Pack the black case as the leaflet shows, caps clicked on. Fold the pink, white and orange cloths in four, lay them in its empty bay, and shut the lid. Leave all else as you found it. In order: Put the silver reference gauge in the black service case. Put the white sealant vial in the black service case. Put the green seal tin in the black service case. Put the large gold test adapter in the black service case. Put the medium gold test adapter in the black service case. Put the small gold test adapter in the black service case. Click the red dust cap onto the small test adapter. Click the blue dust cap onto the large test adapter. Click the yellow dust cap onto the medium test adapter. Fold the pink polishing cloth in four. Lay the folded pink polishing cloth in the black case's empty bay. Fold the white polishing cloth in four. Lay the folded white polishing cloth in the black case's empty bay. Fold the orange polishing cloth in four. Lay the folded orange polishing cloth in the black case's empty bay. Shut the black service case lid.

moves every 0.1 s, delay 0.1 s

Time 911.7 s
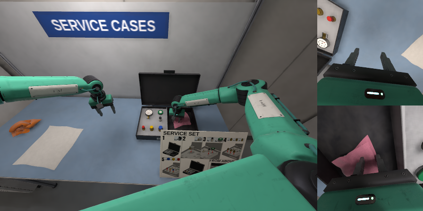C546 R533678377506600499402506518035e599573340 L421628356500600500404500472065e368536287 E486546

R497502500
R497502500500500501495
R498502499
R498502499500500500494
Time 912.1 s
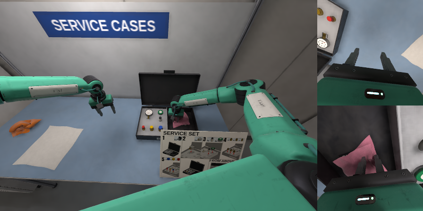C546 R532678378506600499402506518025e598573341 L421628356500600500404500472065e368536287 E486546

R497502499
R497502500500500501495
hold
R498502499500500500494
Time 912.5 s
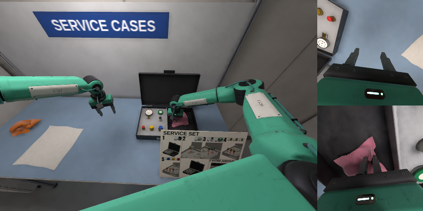C546 R531678378506600499402506519016e597573341 L421628356500600500404500472065e368536287 E486546

R497502499
R497502500500500500497
hold
R498502500
